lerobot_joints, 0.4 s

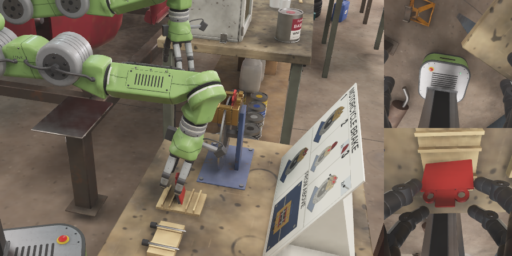R joints 20 13 66 10 47 -128 141, 509 -350 869, -22 10 -97, -42 -91 0, 56, tips 18 -36 147, 18 36 147, -18 32 146, -18 -31 146. L joints -16 16 71 22 128 138 -118, 580 54 987, 0 0 -100, 15 -99 0, 126, tips 18 74 147, 18 -74 147, -18 -74 147, -18 74 147. Torso joints 733. Base. Camera 371 -1192 1520, 18 84 -51, 98 -19 3
{"right_j1.pos": 20.3, "right_j2.pos": 12.7, "right_j3.pos": 66.4, "right_j4.pos": 9.6, "right_j5.pos": 47.3, "right_j6.pos": -128.5, "right_j7.pos": 140.7, "right_grip.pos": 45, "right_thumb_x.pos": 18.4, "right_thumb_y.pos": -35.9, "right_thumb_z.pos": 147.0, "right_index_x.pos": 18.4, "right_index_y.pos": 36.4, "right_index_z.pos": 147.0, "right_middle_x.pos": -18.4, "right_middle_y.pos": 31.6, "right_middle_z.pos": 146.3, "right_ring_x.pos": -18.4, "right_ring_y.pos": -31.4, "right_ring_z.pos": 146.5, "left_j1.pos": -16.1, "left_j2.pos": 15.5, "left_j3.pos": 70.7, "left_j4.pos": 21.6, "left_j5.pos": 127.5, "left_j6.pos": 137.6, "left_j7.pos": -117.7, "left_grip.pos": 100, "left_thumb_x.pos": 18.4, "left_thumb_y.pos": 74.0, "left_thumb_z.pos": 146.6, "left_index_x.pos": 18.4, "left_index_y.pos": -74.1, "left_index_z.pos": 146.5, "left_middle_x.pos": -18.4, "left_middle_y.pos": -74.1, "left_middle_z.pos": 146.5, "left_ring_x.pos": -18.4, "left_ring_y.pos": 74.1, "left_ring_z.pos": 146.5, "t1.pos": 733.1, "forward.pos": 0.0, "left.pos": 0.0, "turn_left.pos": 0.0}

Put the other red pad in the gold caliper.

{"right_j1.pos": 20.2, "right_j2.pos": 12.8, "right_j3.pos": 69.7, "right_j4.pos": 7.5, "right_j5.pos": 48.9, "right_j6.pos": -131.0, "right_j7.pos": 142.4, "right_grip.pos": 42, "right_thumb_x.pos": 18.4, "right_thumb_y.pos": -34.6, "right_thumb_z.pos": 146.7, "right_index_x.pos": 18.4, "right_index_y.pos": 34.8, "right_index_z.pos": 147.2, "right_middle_x.pos": -18.4, "right_middle_y.pos": 35.4, "right_middle_z.pos": 147.0, "right_ring_x.pos": -18.4, "right_ring_y.pos": -35.4, "right_ring_z.pos": 147.2, "left_j1.pos": -16.1, "left_j2.pos": 15.6, "left_j3.pos": 70.6, "left_j4.pos": 21.6, "left_j5.pos": 127.5, "left_j6.pos": 137.6, "left_j7.pos": -117.6, "left_grip.pos": 100, "left_thumb_x.pos": 18.4, "left_thumb_y.pos": 74.0, "left_thumb_z.pos": 146.6, "left_index_x.pos": 18.4, "left_index_y.pos": -74.1, "left_index_z.pos": 146.5, "left_middle_x.pos": -18.4, "left_middle_y.pos": -74.1, "left_middle_z.pos": 146.5, "left_ring_x.pos": -18.4, "left_ring_y.pos": 74.1, "left_ring_z.pos": 146.5, "t1.pos": 733.1, "forward.pos": 0.1, "left.pos": 0.0, "turn_left.pos": 0.0}
